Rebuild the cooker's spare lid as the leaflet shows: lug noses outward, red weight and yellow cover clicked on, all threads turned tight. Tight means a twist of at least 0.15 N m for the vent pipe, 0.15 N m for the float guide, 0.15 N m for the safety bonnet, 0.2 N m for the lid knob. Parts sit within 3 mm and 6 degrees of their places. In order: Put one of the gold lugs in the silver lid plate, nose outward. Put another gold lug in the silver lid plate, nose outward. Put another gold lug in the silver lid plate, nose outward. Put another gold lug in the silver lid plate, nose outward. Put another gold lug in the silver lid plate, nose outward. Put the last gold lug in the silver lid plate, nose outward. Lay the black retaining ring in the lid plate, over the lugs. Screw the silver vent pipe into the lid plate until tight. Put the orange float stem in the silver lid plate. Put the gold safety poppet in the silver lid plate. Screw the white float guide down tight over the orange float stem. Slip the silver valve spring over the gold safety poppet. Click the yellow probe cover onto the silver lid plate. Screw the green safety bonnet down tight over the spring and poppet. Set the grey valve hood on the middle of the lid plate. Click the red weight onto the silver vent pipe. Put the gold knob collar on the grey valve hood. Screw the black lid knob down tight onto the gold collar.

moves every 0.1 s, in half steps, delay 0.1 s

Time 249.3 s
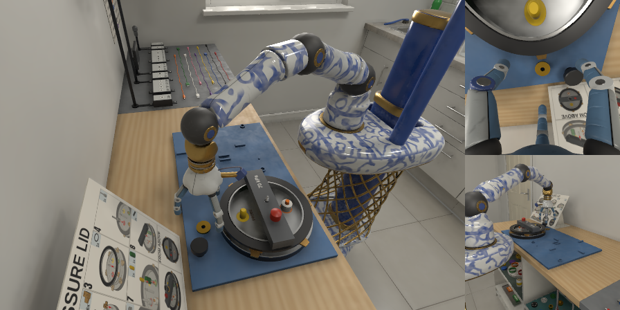C540 R485633361500600500458500409129t500428650i563537649m436536649e545551414

Rt500494498
hold
Rt500510501i496498500m504498500
R500498500t500515500i491495500m509495500
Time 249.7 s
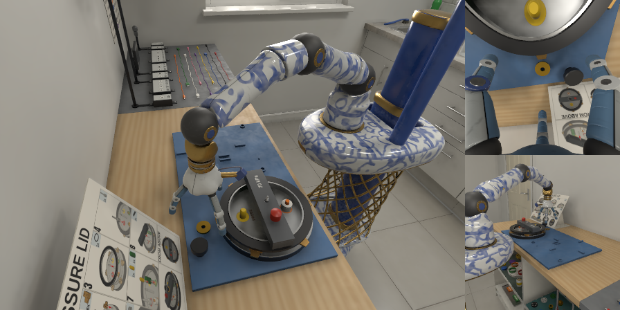C540 R485633361500600500458500409142t500417646i571541646m429541647e545551414

Rt500513500i490494500m511494500
R500502500t500508500i490494500m510494500
R500508500t500505500i490494500m510494500
R500508500t500504500i490494500m510494500
